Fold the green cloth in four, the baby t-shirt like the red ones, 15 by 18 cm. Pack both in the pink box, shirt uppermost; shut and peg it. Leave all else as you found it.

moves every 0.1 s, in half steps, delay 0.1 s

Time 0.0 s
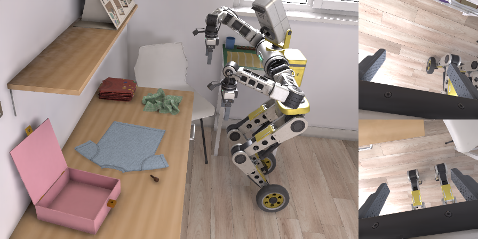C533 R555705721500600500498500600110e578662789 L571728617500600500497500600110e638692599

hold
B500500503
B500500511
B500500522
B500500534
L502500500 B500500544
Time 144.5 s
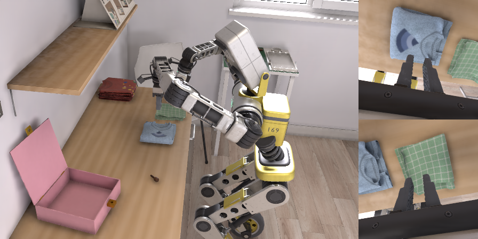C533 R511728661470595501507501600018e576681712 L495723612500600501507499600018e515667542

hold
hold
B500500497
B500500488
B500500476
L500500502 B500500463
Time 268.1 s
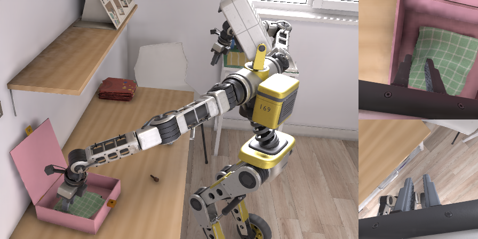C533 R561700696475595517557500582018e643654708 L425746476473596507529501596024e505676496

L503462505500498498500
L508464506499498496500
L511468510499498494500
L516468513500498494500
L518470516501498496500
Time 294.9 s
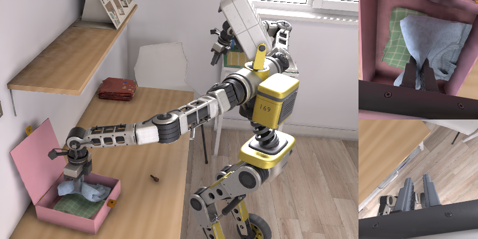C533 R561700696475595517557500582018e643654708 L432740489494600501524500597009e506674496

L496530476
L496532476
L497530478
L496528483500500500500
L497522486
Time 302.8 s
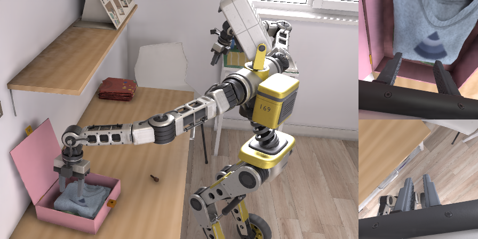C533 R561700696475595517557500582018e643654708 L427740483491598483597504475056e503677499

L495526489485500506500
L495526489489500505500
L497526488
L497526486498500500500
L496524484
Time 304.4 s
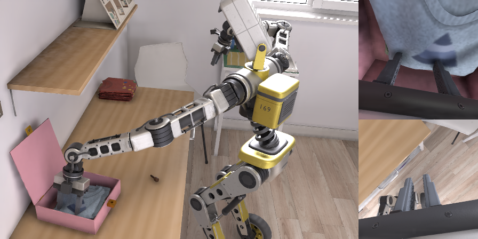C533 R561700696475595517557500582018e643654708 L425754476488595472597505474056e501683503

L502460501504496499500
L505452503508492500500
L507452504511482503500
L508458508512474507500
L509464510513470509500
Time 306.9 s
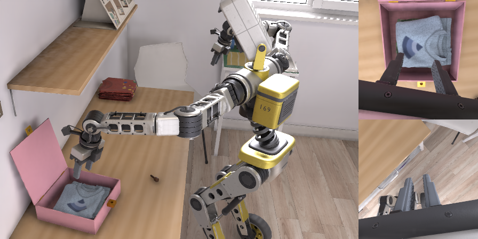C533 R561700696475595517557500582018e643654708 L437719488474597504543508590050e523661485

L505488505511472503500
L503490505509480502500
L501494504506488500500
L500498502502494501500
hold
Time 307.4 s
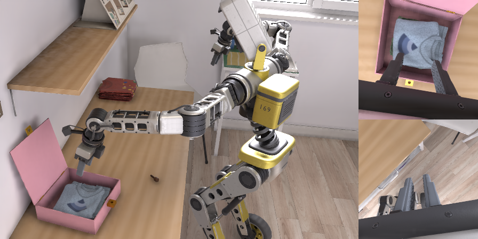C533 R561700696475595517557500582018e643654708 L438716489471596507525500597050e526659484

L500500500500500500500
hold
hold
L500496500501500504496
L498492500502500510500
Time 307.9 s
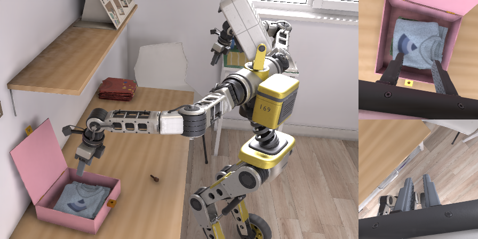C533 R561700696475595517557500582018e643654708 L438716489471595507524501597047e526659484

L494484501505500519500
L492480502506500525500
L490476502509500527500
L488474503509500529500
L486474503508500531500
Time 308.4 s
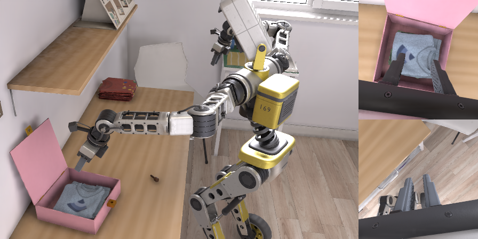C533 R561700696475595517557500582018e643654708 L436712490453587512524500597046e533657481

L486474503508500531500
L484472504507500529500
L483470504507500529500
L479470505508500531500
L477470506508500531500
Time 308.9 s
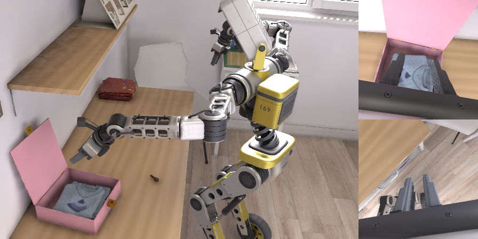C533 R561700696475595517557500582018e643654708 L432704491430569517524500597046e541659478

L472470505507500529500
L469470508507500529500
L465470509508500531500
L463470509508500531500
L461472510507500529500
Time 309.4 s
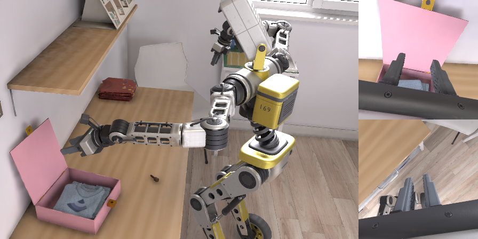C533 R561700696475595517557500582018e643654708 L424696493414546522524500597046e543665477

L459474510507500529500
L455474509508500531500
L450476513508500531500
L448478513507500529500
L450480513504498526500
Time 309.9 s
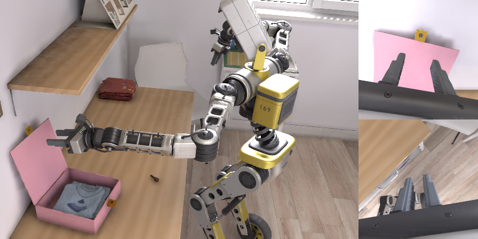C533 R561700696475595517557500582018e643654708 L411689496405519524525499597046e537677478

L459484508503498520500
L473490507503500514500
L486494503
hold
hold
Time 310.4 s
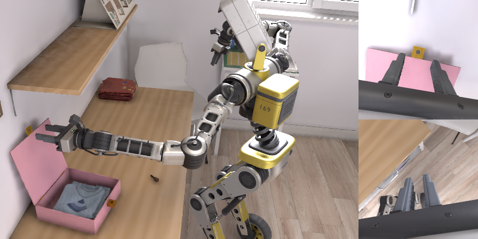C533 R561700696475595517557500582018e643654708 L403686498403505524524500597046e529688483

hold
L494500501500500500497
L488500503500500500497
L479500505
L471502507
L465502509
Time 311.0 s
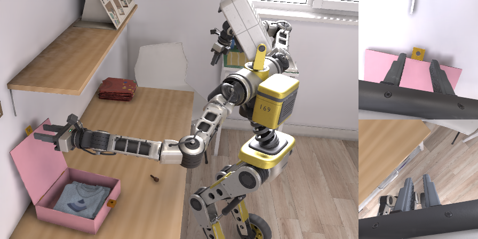C533 R561700696475595517557500582018e643654708 L401686498403505524524500597043e526687484

L465502509
L467500508
L469500508
L477500506
L484502502
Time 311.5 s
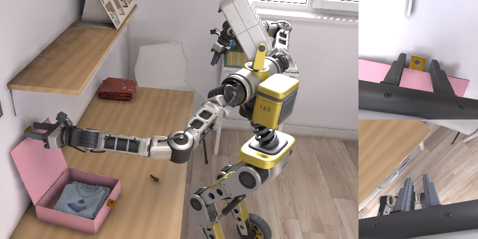C533 R561700696475595517557500582018e643654708 L392686501403505524524500597043e517687489

hold
L498500500
hold
hold
L500500500500500500497
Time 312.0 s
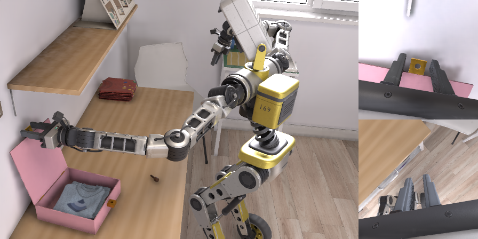C533 R561700696475595517557500582018e643654708 L390686501403505524524500597043e515686490

L500500500500500500496
L500500500500500500497
hold
L500500500500500500497
hold
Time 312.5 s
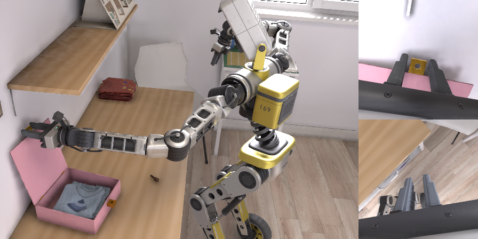C533 R561700696475595517557500582018e643654708 L390686501403505524524500597037e515686490

L500500500500500500497
hold
L500500500500500500497
hold
L500500500500500500497
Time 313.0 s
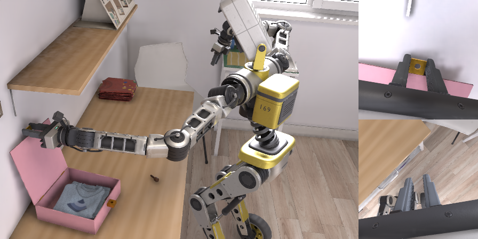C533 R561700696475595517557500582018e643654708 L390686501403505524524500597028e515686490

hold
hold
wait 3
L508500498
L516498496
L525496494500500498500
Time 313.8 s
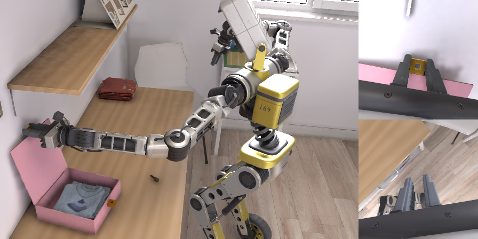C533 R561700696475595517557500582018e643654708 L390686501403505524524500597026e516686490

L533496492499500496500
L539496490499500496500
L543496489499500496500
L543498489499500494500
L543500489499500494500
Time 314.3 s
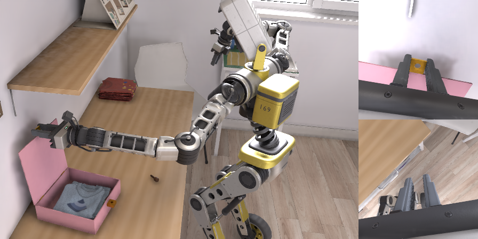C533 R561700696475595517557500582018e643654708 L399685499403508524524500597026e525685484

L543502489499500494500
L543502489499500494500
L543504489499502494500
L543506489498502492500
L541508490498500492500
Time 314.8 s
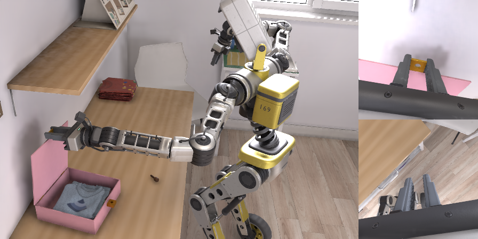C533 R561700696475595517557500582018e643654708 L411685496404513524524500597026e536682479

L541510490498500492500
L541512490498500492500
L543514489498500490500
L543516491498500490500
L541518492498500490500
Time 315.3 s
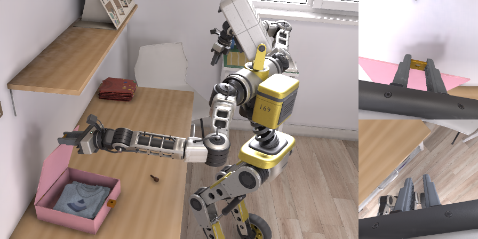C533 R561700696475595517557500582018e643654708 L423688493405521524524500597026e547679477

L539520490498500490500
L539522490498500490500
L537522493496500493500
L537524493496502493500
L535524491498502490500
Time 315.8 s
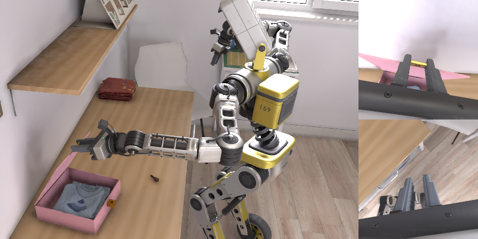C533 R561700696475595517557500582018e643654708 L433693490407529523524500597026e556677476

L529524493498500492500
L521518495499500494500e516486500
L516514496499500496500e515492500
hold
L502504500500500498500
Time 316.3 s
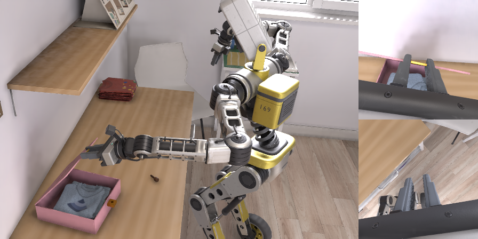C533 R561700696475595517557500582018e643654708 L440699488409535523525500597026e562676476

hold
hold
L502504500500500498500
L508508498499498496500
L516514496499498494500
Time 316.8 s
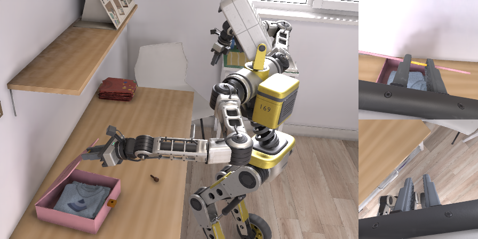C533 R561700696475595517557500582018e643654708 L441699488410536523524500597026e563676476

L519520495499500494500
L526528496498500492500
L527532493498500492500
L527532493498500492500
L525534494498500492500
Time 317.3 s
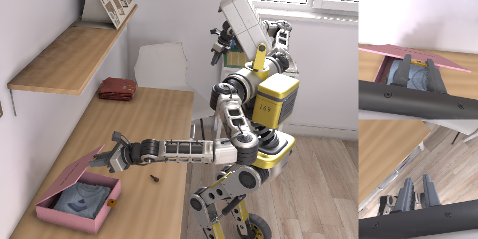C533 R561700696475595517557500582018e643654708 L447706487412542522524500597026e567676476

L523536494498500490500
L523538494498500490500
L521538495498500490500
L519538495498500492500
L519538495498500492500
